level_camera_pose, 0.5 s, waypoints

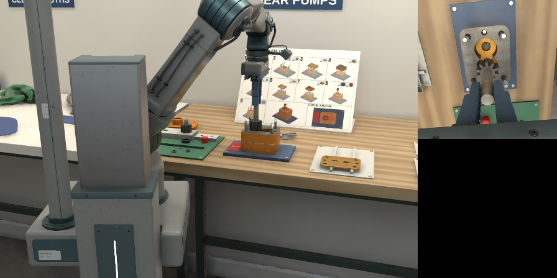R 140 336 1405, 0 100 0, -32 0 -95, 15. Camera 492, 0 31 95, 100 1 0
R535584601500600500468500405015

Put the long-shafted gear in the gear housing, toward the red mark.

R535587601500600500468500405000
